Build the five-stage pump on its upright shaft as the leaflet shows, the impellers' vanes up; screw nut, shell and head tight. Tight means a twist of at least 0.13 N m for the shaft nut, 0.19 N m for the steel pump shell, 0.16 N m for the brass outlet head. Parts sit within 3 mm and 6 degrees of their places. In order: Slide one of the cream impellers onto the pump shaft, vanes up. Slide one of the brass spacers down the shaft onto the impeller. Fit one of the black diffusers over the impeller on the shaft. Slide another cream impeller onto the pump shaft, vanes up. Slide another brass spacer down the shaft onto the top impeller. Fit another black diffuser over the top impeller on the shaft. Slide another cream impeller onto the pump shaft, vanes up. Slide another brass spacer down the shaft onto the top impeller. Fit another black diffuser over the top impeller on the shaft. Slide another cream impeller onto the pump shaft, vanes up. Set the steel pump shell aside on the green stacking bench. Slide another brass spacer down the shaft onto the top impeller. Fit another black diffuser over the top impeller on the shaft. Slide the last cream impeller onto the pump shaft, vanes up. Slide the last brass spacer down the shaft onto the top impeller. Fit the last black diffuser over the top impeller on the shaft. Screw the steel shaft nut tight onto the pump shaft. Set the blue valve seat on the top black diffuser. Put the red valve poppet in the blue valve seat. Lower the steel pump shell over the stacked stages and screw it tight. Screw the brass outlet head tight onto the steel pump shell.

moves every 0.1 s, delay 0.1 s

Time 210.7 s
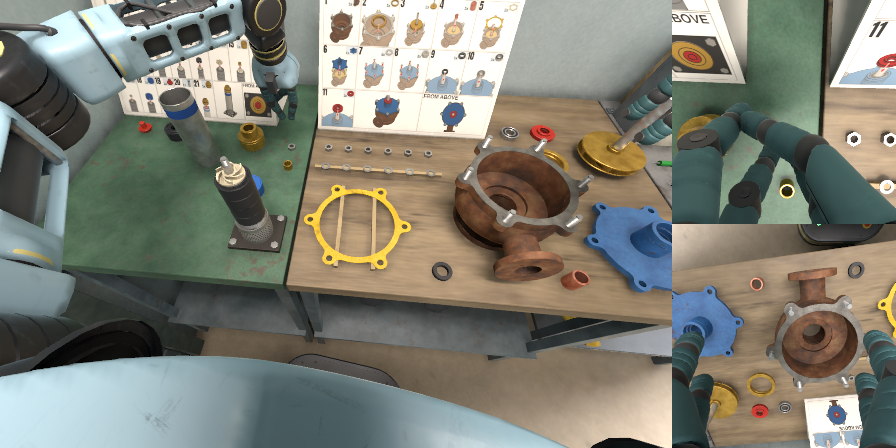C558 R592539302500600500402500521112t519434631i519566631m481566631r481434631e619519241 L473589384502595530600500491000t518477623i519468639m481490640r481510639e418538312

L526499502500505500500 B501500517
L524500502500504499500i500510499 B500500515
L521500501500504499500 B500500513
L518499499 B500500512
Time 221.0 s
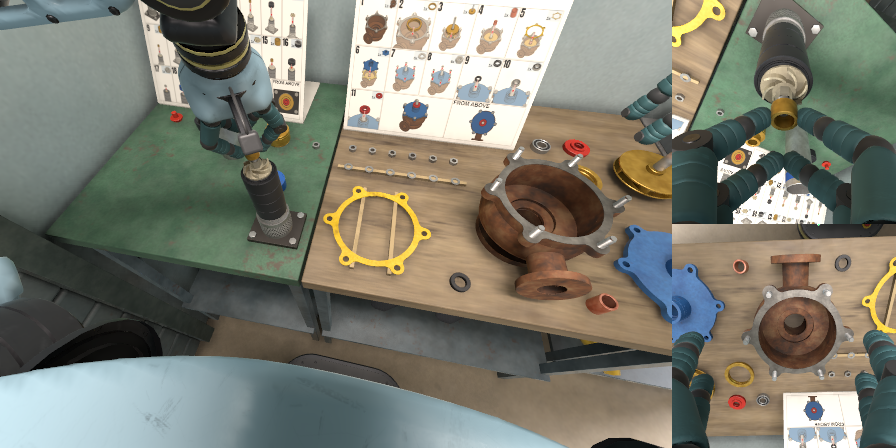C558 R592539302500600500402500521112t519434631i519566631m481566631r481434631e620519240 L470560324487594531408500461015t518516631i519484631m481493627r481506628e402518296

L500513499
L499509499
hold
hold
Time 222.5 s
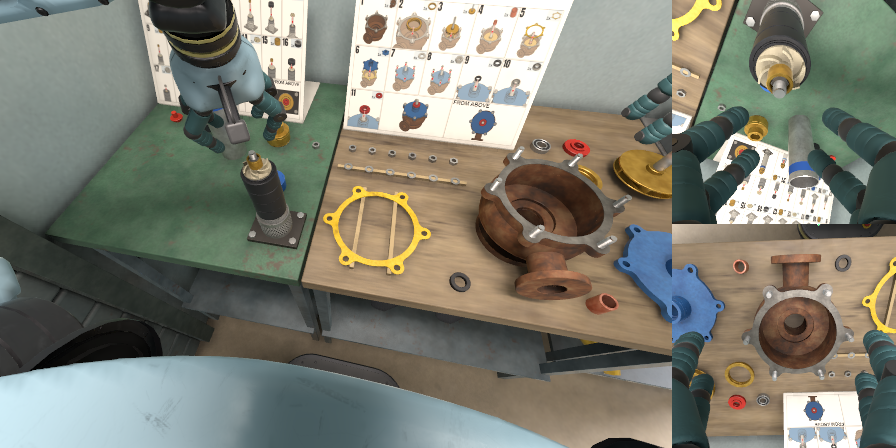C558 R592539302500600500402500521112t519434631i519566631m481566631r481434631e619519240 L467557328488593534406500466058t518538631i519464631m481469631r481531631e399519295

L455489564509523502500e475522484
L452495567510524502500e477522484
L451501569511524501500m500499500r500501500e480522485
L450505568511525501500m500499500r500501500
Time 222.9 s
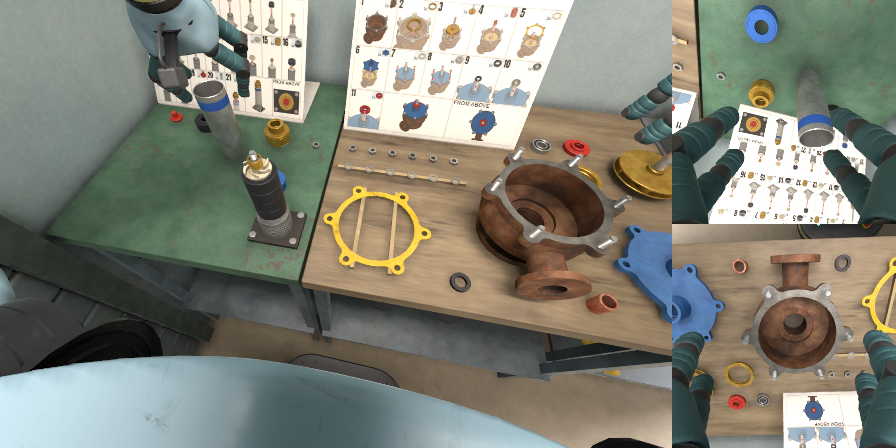C558 R592539302500600500402500521112t519434631i519566631m481566631r481434631e620519240 L454552348497590543400501490065t518541631i519460631m481460631r481540631e392526290

L450511568511525500500
L450516568511525499500
L451523566511524498500
L452530564511523498500
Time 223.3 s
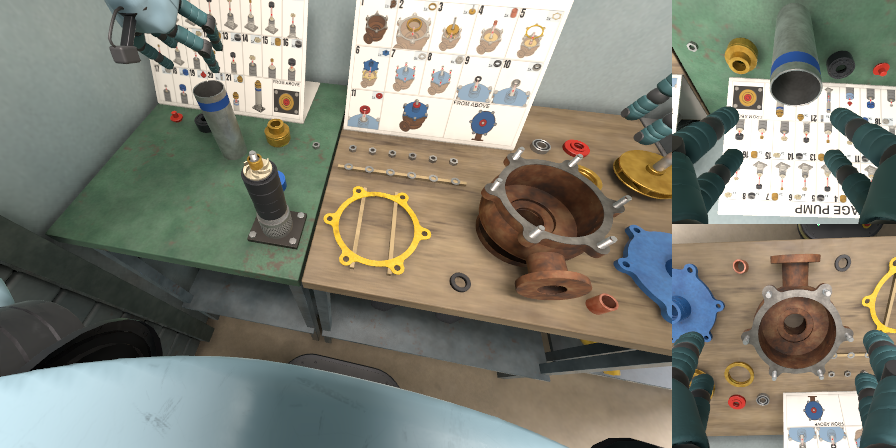C558 R592539302500600500402500521112t519434631i519566631m481566631r481434631e620519240 L439555372511586550402501520065t518541631i519460631m481459631r481541631e388532287

L455539559510521498500
L459547554509519498500
L467556543508514498500e511516517
L475562531507510498500e510517516
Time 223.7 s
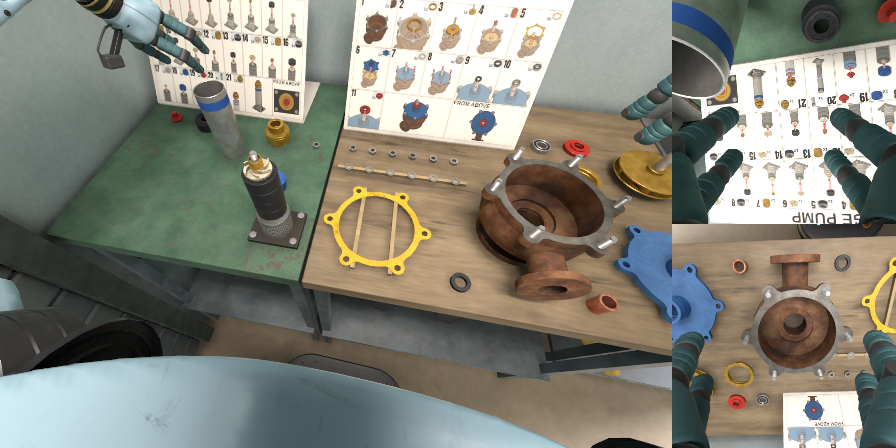C558 R592539302500600500402500521112t519434631i519566631m481566631r481434631e620519240 L424567392528580553411502545065t518541631i519460631m481459631r481541631e389537291

L485565518505506499500
L492562508
L498552502
L500540499
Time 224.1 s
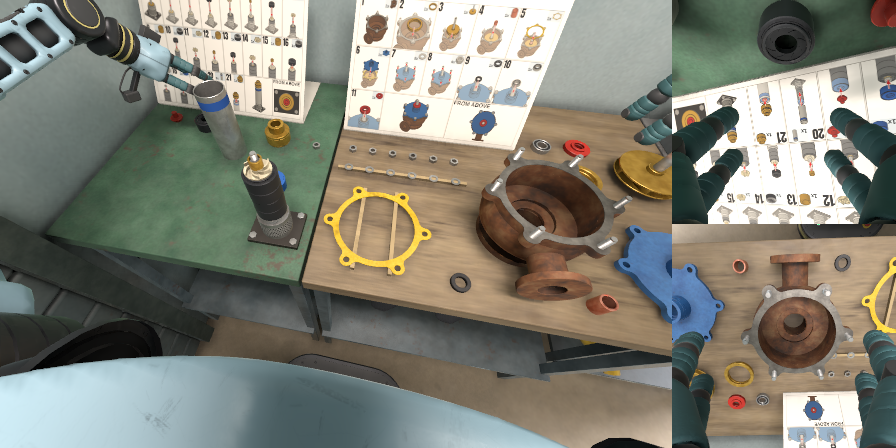C558 R592539302500600500402500521112t519434631i519566631m481566631r481434631e620519240 L418588401535577554416501554065t518541631i519460631m481459631r481541631e392543295

L500524498
hold
L500503499
hold
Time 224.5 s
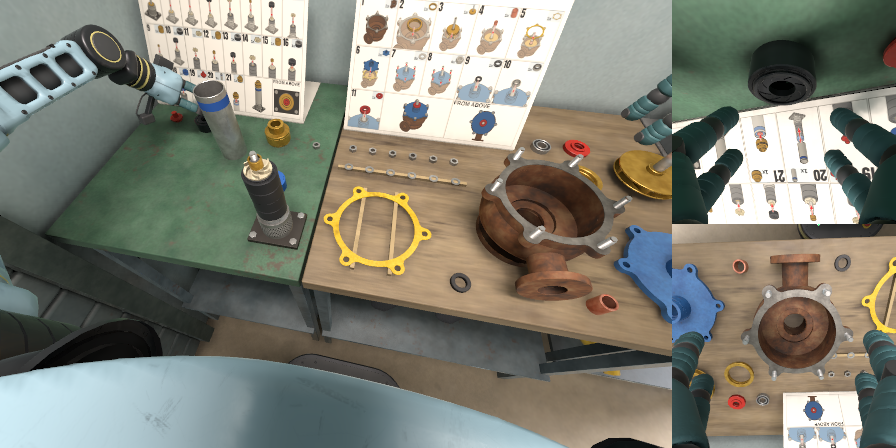C558 R592539302500600500402500521112t519434631i519566631m481566631r481434631e620519240 L418598401535576554416500554065t518541631i519460631m481459631r481541631e392547295

hold
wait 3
L501498499
hold
hold
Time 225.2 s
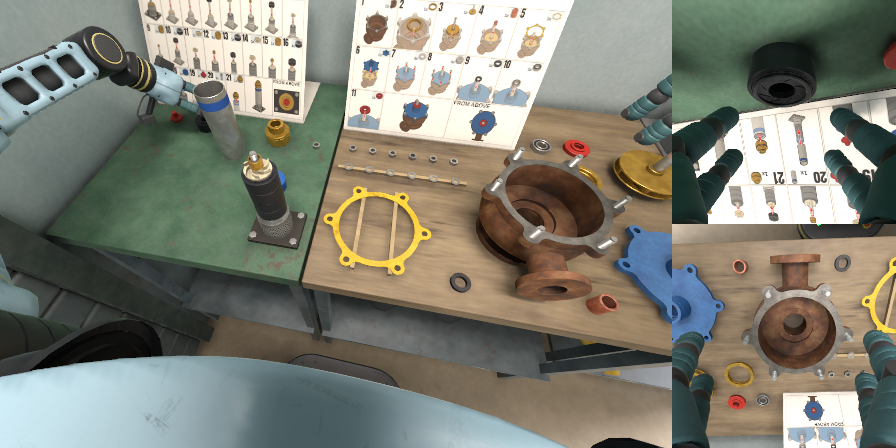C558 R592539302500600500402500521112t519434631i519566631m481566631r481434631e620519240 L418598401534577554415500553065t518541631i519460631m481459631r481541631e392547295

L501499498
hold
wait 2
L501503499
L501508498
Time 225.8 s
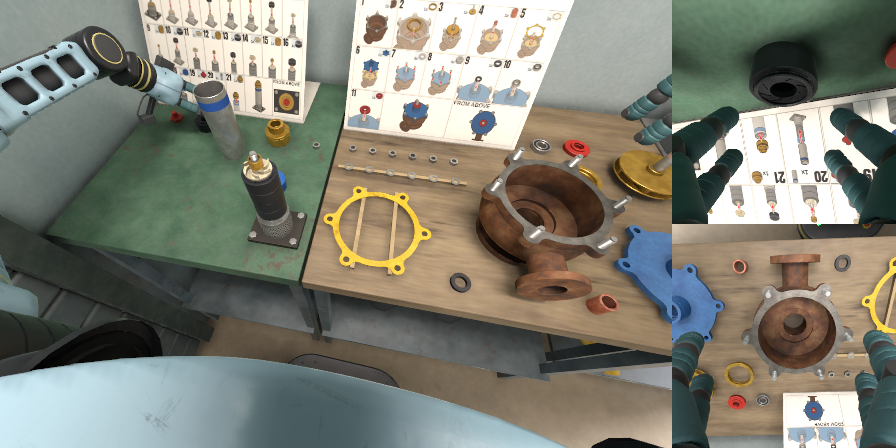C558 R592539302500600500402500521112t519434631i519566631m481566631r481434631e620519240 L418598401534576554415500553065t518541631i519460631m481459631r481541631e392547295

L501514498
L501518498
L500517499
L500513499
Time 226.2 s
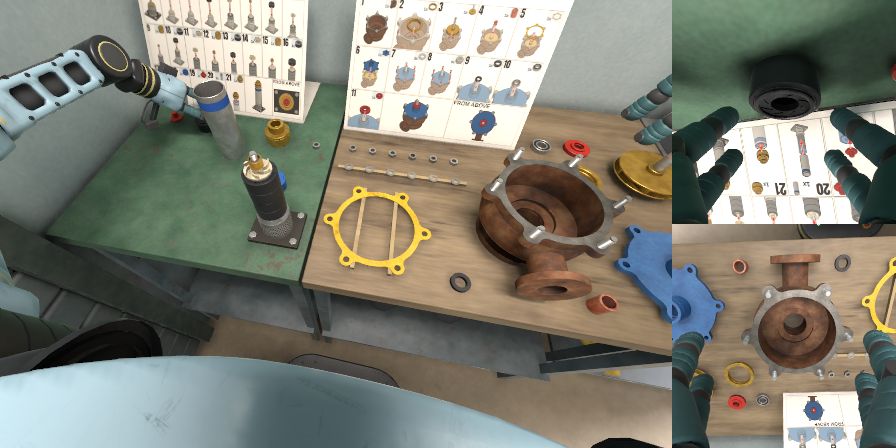C558 R592539302500600500402500521112t519434631i519566631m481566631r481434631e620519240 L418602401535576554415500553065t518541631i519460631m481459631r481541631e392548295

L500507499
hold
hold
hold
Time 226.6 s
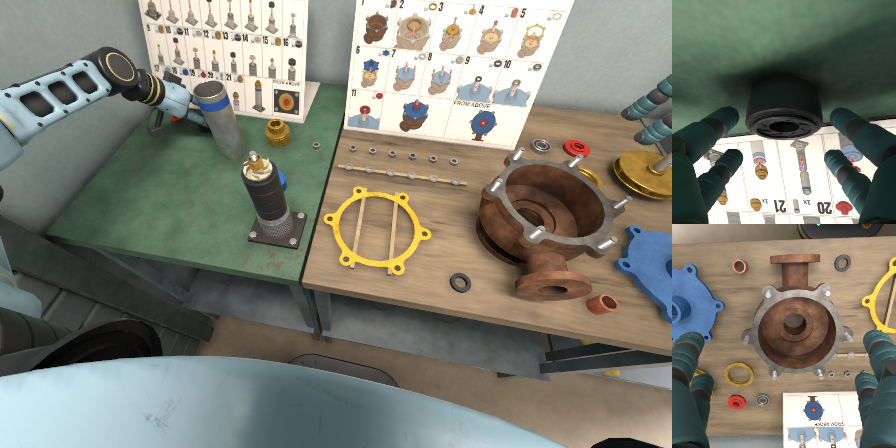C558 R592539302500600500402500521112t519434631i519566631m481566631r481434631e620519240 L418606401535576554415500553065t518541631i519460631m481459631r481541631e393549296

Lt500494500i500506500m500506500r500494500
Lt500488500i500512500m500512500r500488500
Lt500488500m500512500
Lt500488500i500512500m500512500r500488500
Lt500501500i500499500m500512500r500488500
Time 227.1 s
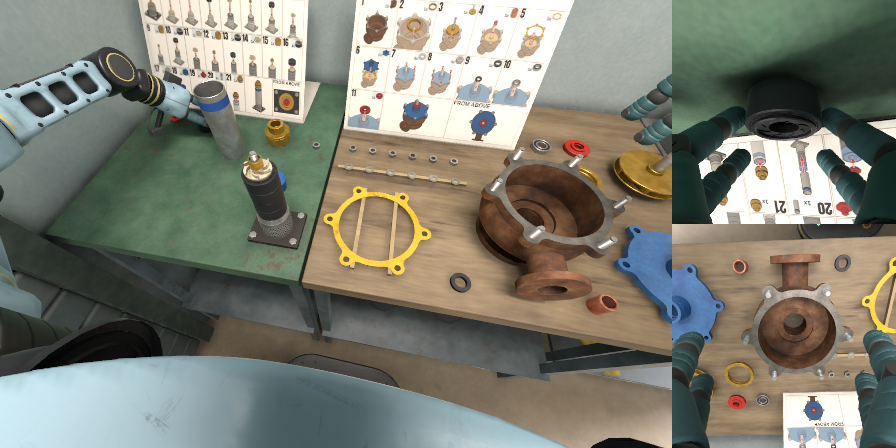C558 R592539302500600500402500521112t519434631i519566631m481566631r481434631e620519240 L418606401534577554415500553052t518534631i519466631m481466631r481534631e393549296

Lt500498499i500506499m500503499r500497499
Lt500494498i500512497m500505498r500495498
Li500513497m500503498r500496498
Lt500491499i500514498m500505499r500494499
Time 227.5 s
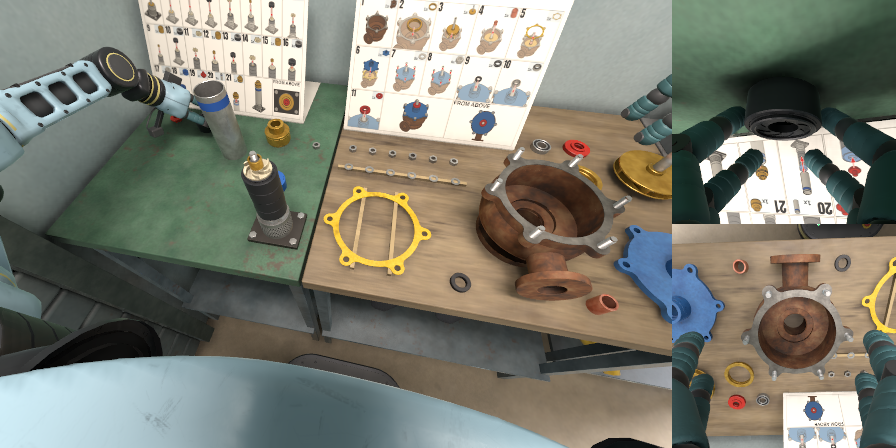C558 R592539302500600500402500521112t519434631i519566631m481566631r481434631e620519240 L418606401535577554415500553049t518532631i519467631m481476630r481525631e393549296

Li500513498r500496499
hold
hold
L500490499
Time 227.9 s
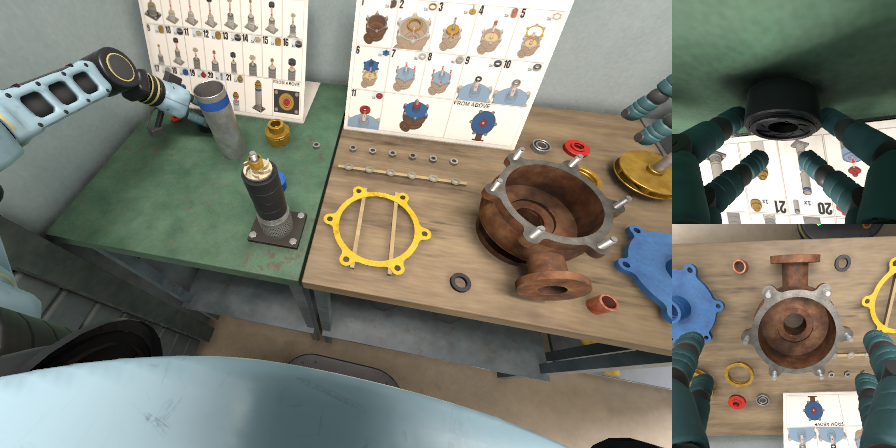C558 R592539302500600500402500521112t519434631i519566631m481566631r481434631e620519240 L418606401535577554415500553048t518532631i519467631m481480629r481519629e393549296

L500479499
Re500501501 L500464499e499486499
L501452498
L503441496500501500500
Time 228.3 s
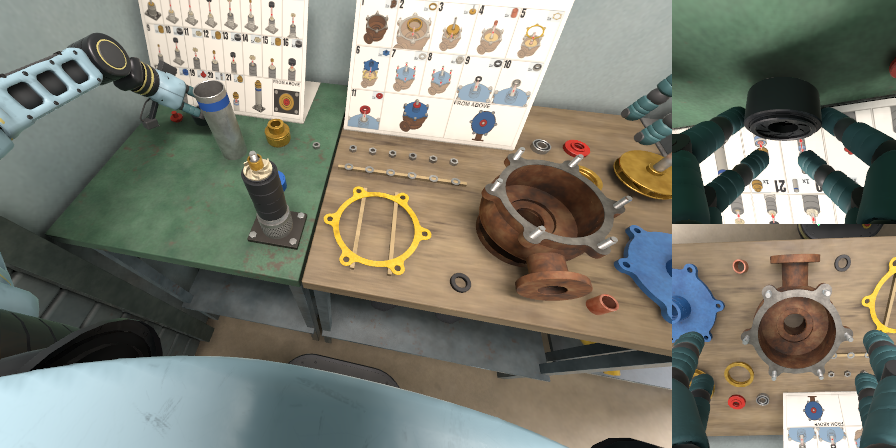C558 R592539302500600500402500521112t519434631i519566631m481566631r481434631e620519240 L418599401534576554415500553048t518532631i519467631m481481629r481519629e392547295

L505436493500502500500
L510435485500505500500
L516438476500508500500
L523444466500512500500
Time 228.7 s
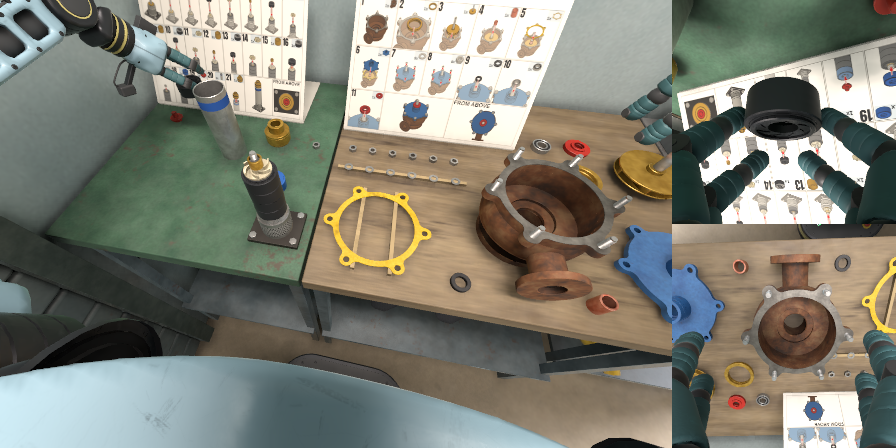C558 R592539302500600500402500521112t519434631i519566631m481566631r481434631e620519240 L420578398536576554417500556048t518532631i519467631m481481629r481519629e391541293

L529452459499514500500
L533460453499516500500e489492482
L535465450499518500500
L537471447500519500500
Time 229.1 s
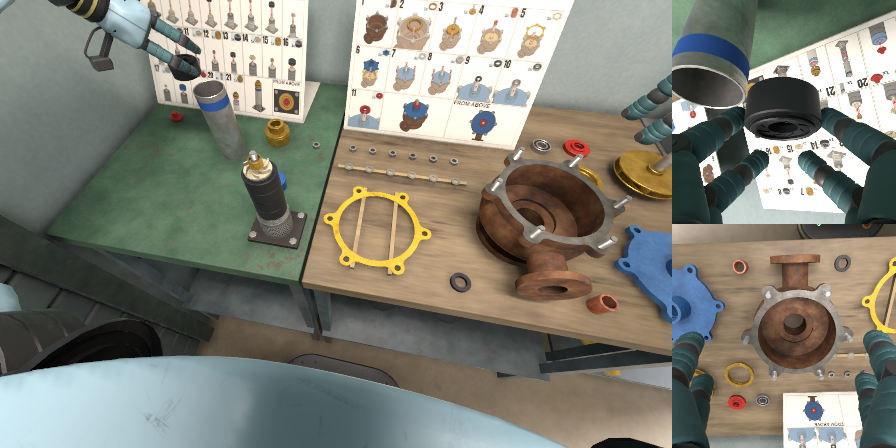C558 R592539302500600500402500521112t519434631i519566631m481566631r481434631e620519240 L428564387542577548425500566048t518532631i519467631m481481629r481519629e387539287

L538476446499520499500
L539480445499520499500
L539482444499520499500
L539485443499521500500
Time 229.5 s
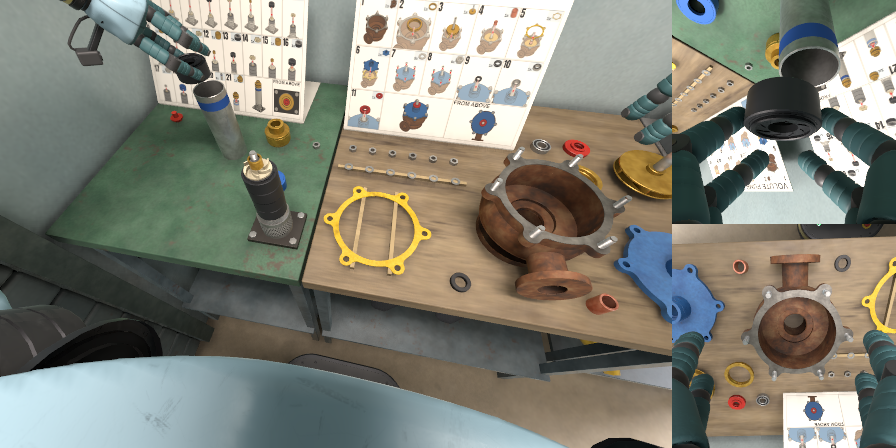C558 R592539302500600500402500521112t519434631i519566631m481566631r481434631e620519240 L441555369552576539440500580048t518532631i519467631m481481629r481519629e383538282

L539488442499521500500
L539490442499521500500
L540493442499521500500
L540495441499521499500
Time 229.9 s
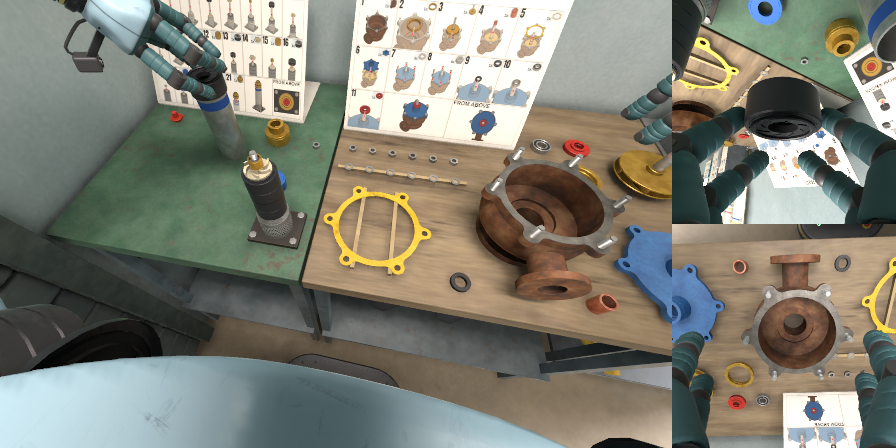C558 R592539302500600500402500521112t519434631i519566631m481566631r481434631e620519240 L454551350559577526460499592048t518532631i519467631m481481629r481519629e382539278

L539497442499521499500
L536499446499519499500
L532501452499517500500
L525504462499514500500
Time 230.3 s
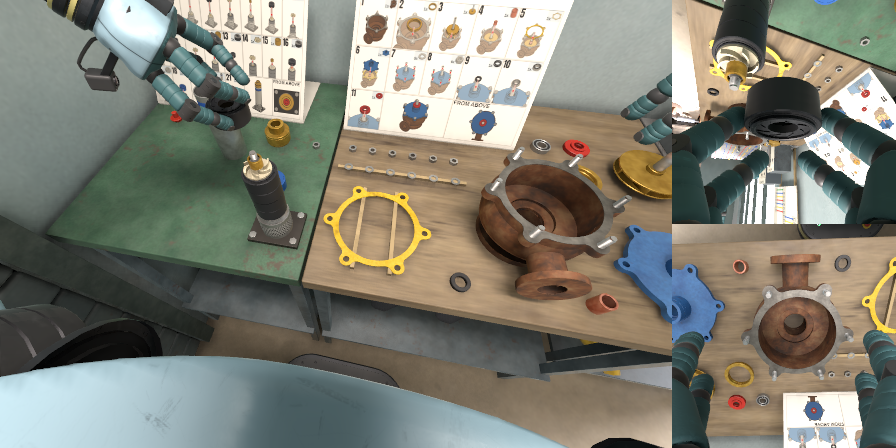C558 R592539302500600500402500521112t519434631i519566631m481566631r481434631e620519240 L468550329563577511483500599048t518532631i519467631m481481629r481519629e381539277

L518505472499511499500
L511504484
hold
L502500497500501500500
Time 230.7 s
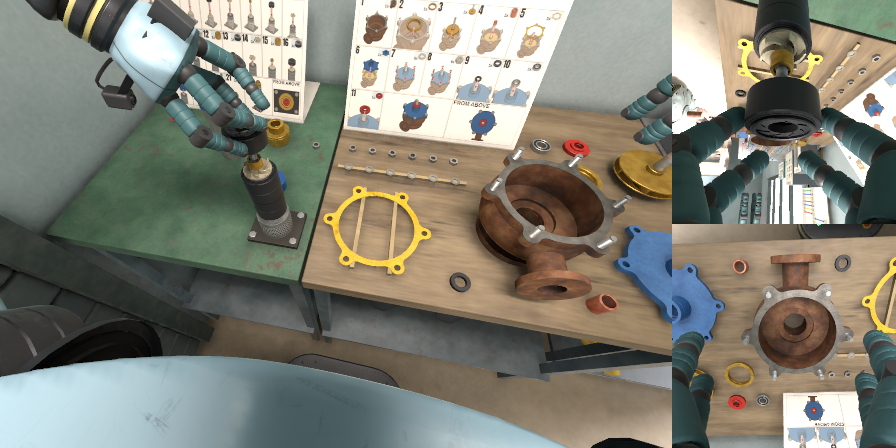C558 R592539302500600500402500521112t519434631i519566631m481566631r481434631e620519240 L474551321564576503494500600048t518532631i519467631m481481629r481519629e381539278

L500500498
hold
hold
L499502499
L499505500
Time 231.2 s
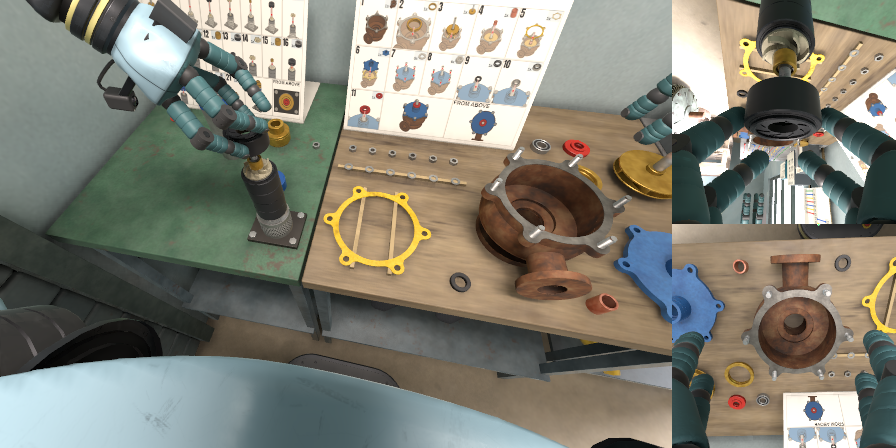C558 R592539302500600500402500521112t519434631i519566631m481566631r481434631e620519240 L474551320564577503495500600048t518532631i519467631m481481629r481519629e381539278

L499509500
L500511499
L500512499
L500513499
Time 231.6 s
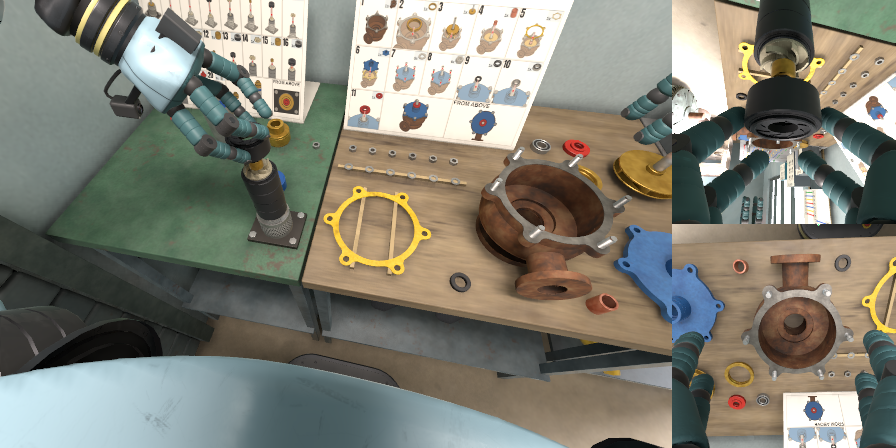C558 R592539302500600500402500521112t519434631i519566631m481566631r481434631e620519240 L474554321564577503495500600048t518532631i519467631m481481629r481519629e381540277

L500515499
L500517499
L500517498
L500517498
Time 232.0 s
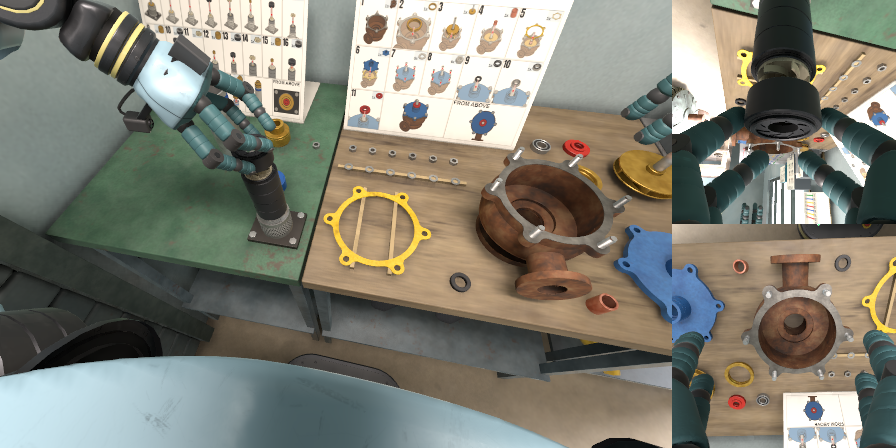C558 R592539302500600500402500521112t519434631i519566631m481566631r481434631e620519240 L474559321564577503495500600048t518532631i519467631m481481629r481519629e380541276

L499514499
L500510499
L500506499
L500504499
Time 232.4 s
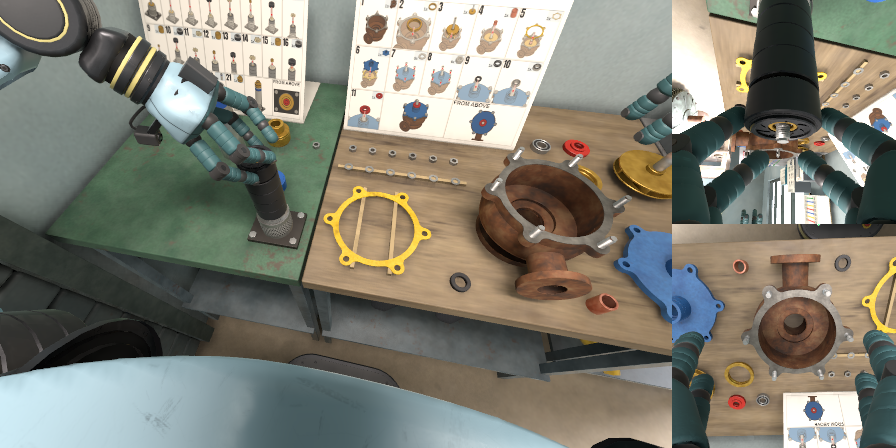C558 R592539302500600500402500521112t519434631i519566631m481566631r481434631e620519240 L474564321564577503495500600048t518532631i519467631m481481629r481519629e380542275

hold
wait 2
Lt500494500i500511499m500498501r500502501
Lt500503502i500500502m500487504r500513504
Lt500515503i500486503m500470505r500525505
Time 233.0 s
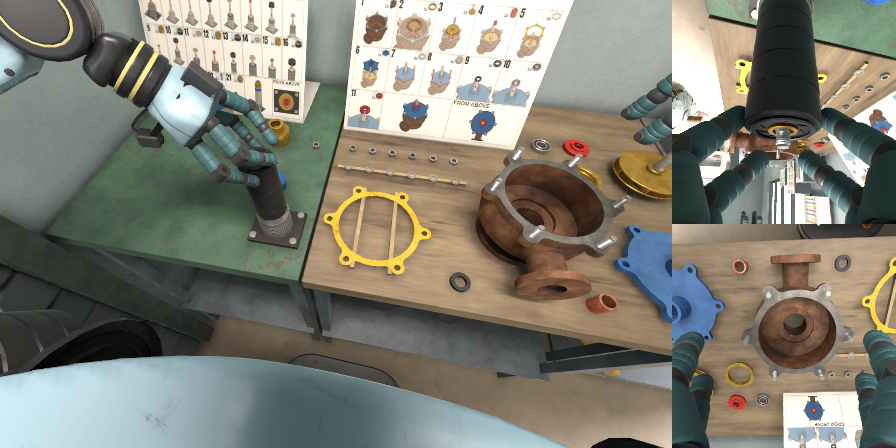C558 R592539302500600500402500521112t519434631i519566631m481566631r481434631e620519240 L474565321564577503495500600049t518532631i519467631m481480630r481520629e380543275

Lt500527501i500471500m500463502r500540502
Lt500529499i500473499m500465499r500537499
Lt500520497m500477497
Lt500511497i500488497m500487497
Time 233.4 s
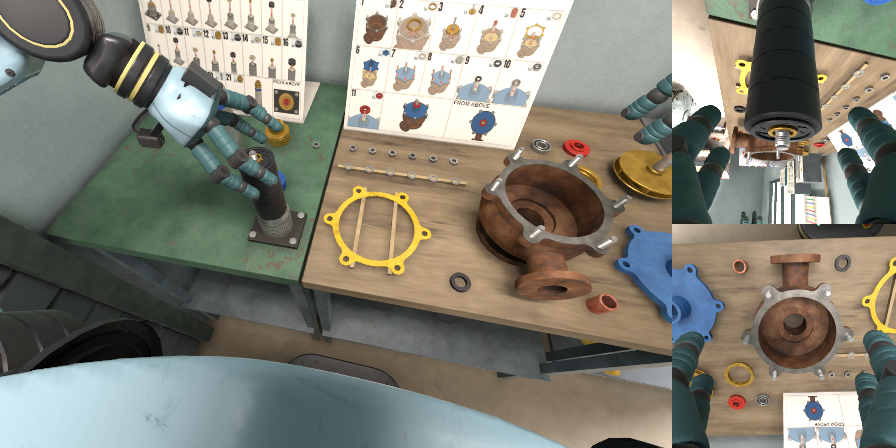C558 R592539302500600500402500521112t519434631i519566631m481566631r481434631e620519240 L474565321564577503495500600100t518559633i519443633m481443633r481557633e380543275

Lm500494498
Li500496499
L500496500500499500500t500490500i500510500m500508499r500492499
L501487502500497501500t500487501i500513501m500512500r500489500
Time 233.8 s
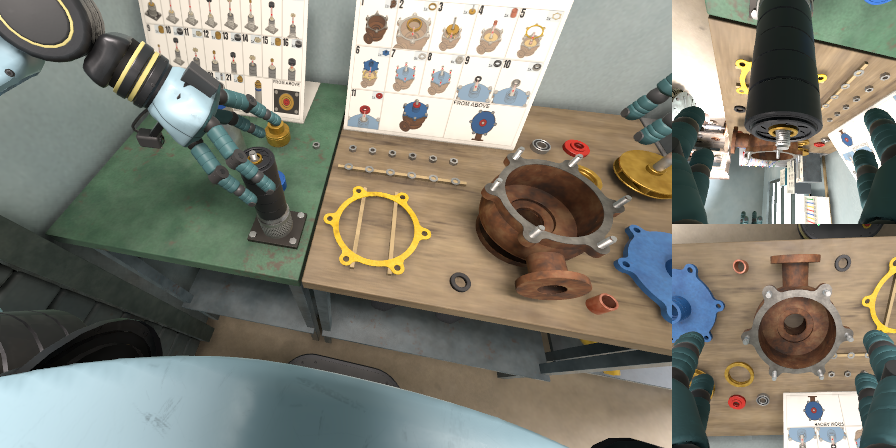C558 R592539302500600500402500521112t519434631i519566631m481566631r481434631e620519240 L474565321564577503495500600112t518566631i519435631m481435631r481565632e380543275

L502479507500492502500t500488500i500512500m500512500r500489500
L504476514500485503500t500489500i500511500m500511500r500489500e507487512
L507480523499477505500t500489499i500510500m500511500r500490500e510483518
L509487533498467507500t500489494i500511495m500511495r500490498e515479524
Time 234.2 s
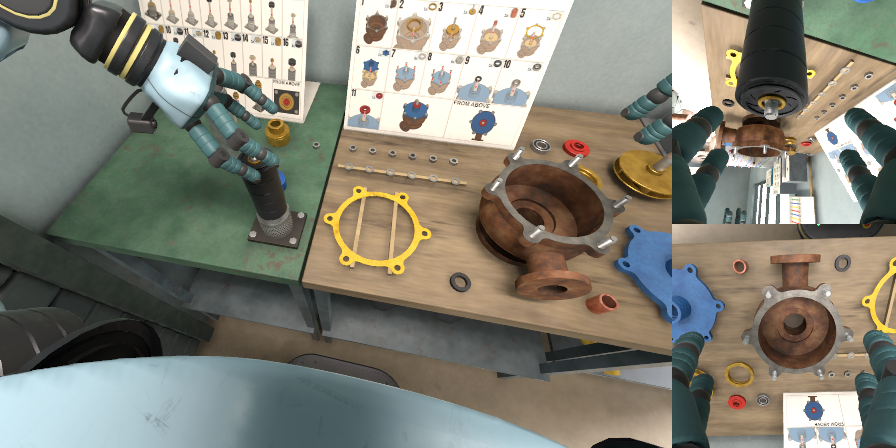C558 R592539302500600500402500521112t519434631i519566631m481566631r481434631e620519240 L475559324561578510484500599085t518550631i519449631m481449631r481552632e381541277

L510496540497460509500t500488487i500511489m500511489r500490492e521476530
L510504545495454510500t500484483i500514484m500515484r500488487e526474534
L510511547494451509500t500487485i500514484m500515484r500484483e533473537
L509516547493450508500t500490489i500512487m500513487r500486485e539474538
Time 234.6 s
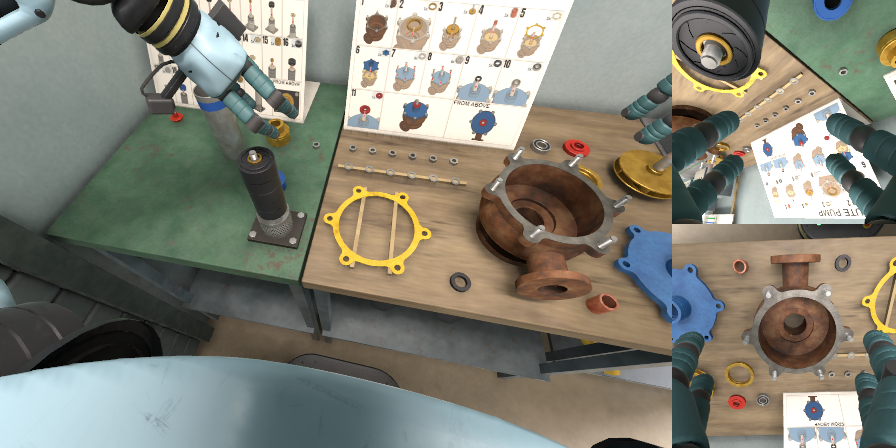C558 R592539302500600500402500521112t519434631i519566631m481566631r481434631e620519240 L478558338544585529442502582052t519533617i519464621m481464621r481539624e387533286

L508521546493450508500t500491494i500509491m500509491r500490489
L507525545492450507500t500497498i500508495m500508495r500492493
L507529544491450505500t500496499i500502498m500502498r500494496
L507532543490450503500i500503499m500503499r500497498e553494533
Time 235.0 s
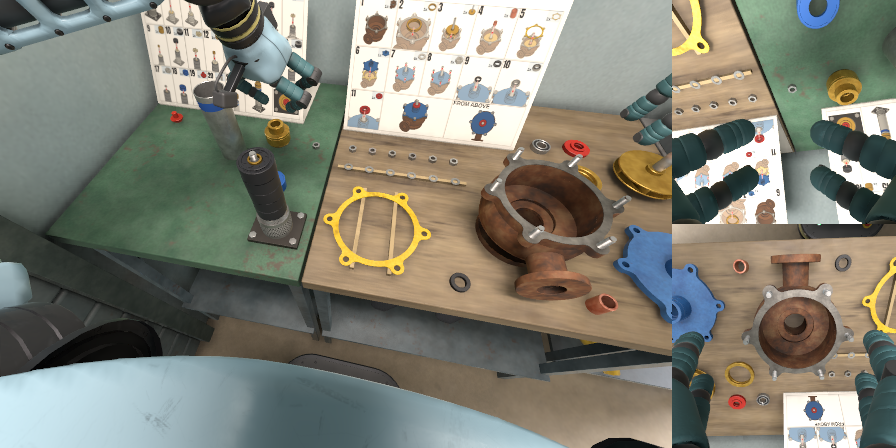C558 R592540302500600500402500521112t519434631i519566631m481566631r481434631e620519240 L480565354516591537407501537032t519524610i519476610m481476610r481525610e401525299

L506536542490450502500i500502499r500497499e555499530
L506539541490450500500t500498499i500504498m500504498r500498499e556506528
L506543539490450498500t500499500i500502500m500501500r500498500e554515525
L506549538490451496500i500501500m500501500r500499500e554524523
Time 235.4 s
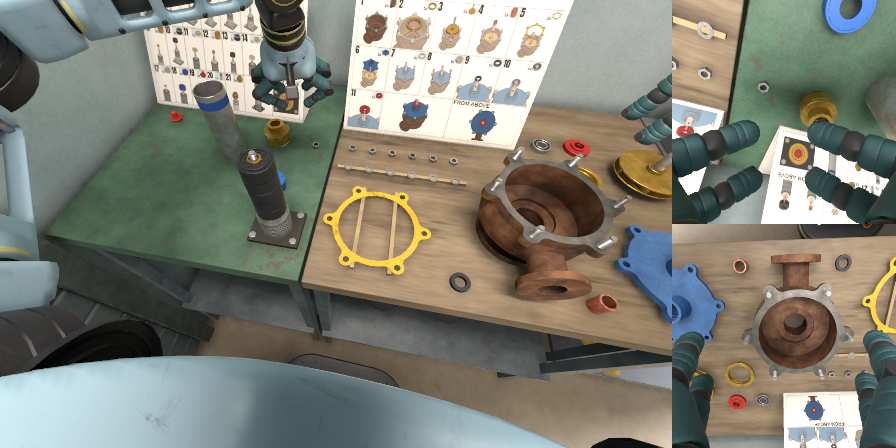C558 R592539302500600500402500521112t519434631i519566631m481566631r481434631e620519240 L481577369495596527402500480027t518521609i519478609m481478609r481522609e419524309

L506555535491453496500t500501500e554531519
L506558529493459495500
L504556522496468496500
L503547513498479497500
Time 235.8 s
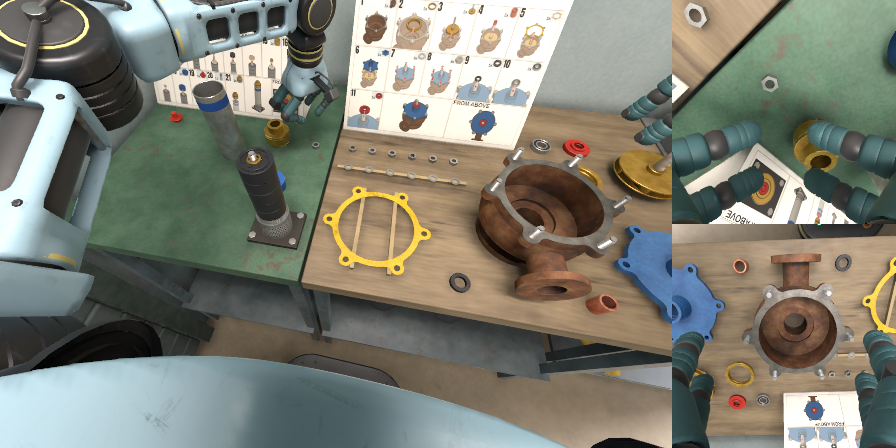C558 R592540302500600500402500521112t519434631i519566631m481566631r481434631e619519240 L483595380489599512425499434027t518522609i519479609m481479609r481521609e436533316

L501535506500488498500
hold
hold
L499503499
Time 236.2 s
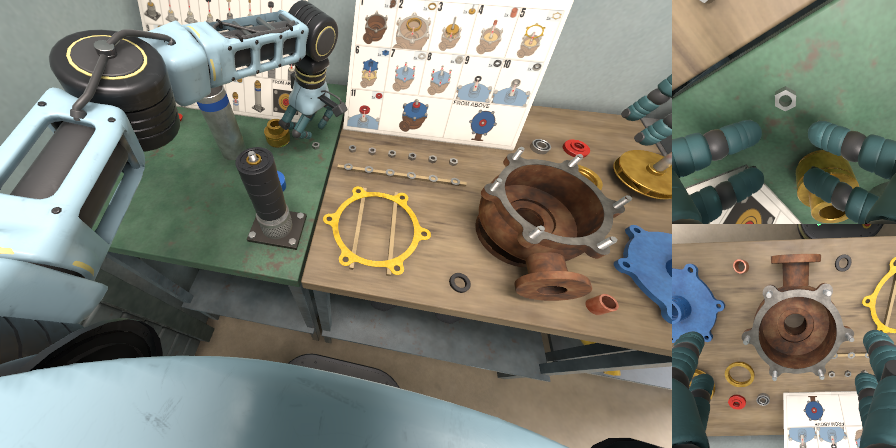C558 R592539302500600500402500521112t519434631i519566631m481566631r481434631e620519240 L484606382489599509436500423027t518522609i519479609m481479609r481521609e443541317

hold
hold
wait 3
L498500499
hold
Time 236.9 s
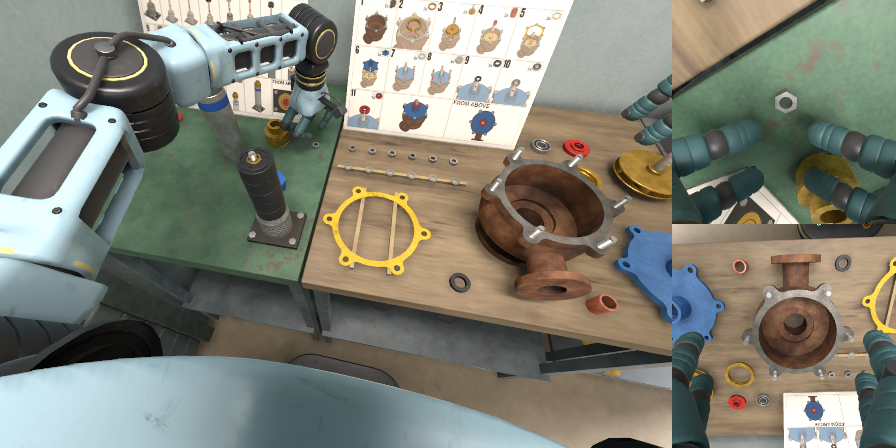C558 R592539302500600500402500521112t519434631i519566631m481566631r481434631e620519240 L484606382489599509436500423027t518522609i519479609m481479609r481521609e443541318

hold
hold
L499503498
L499508498499501500500
L499515498
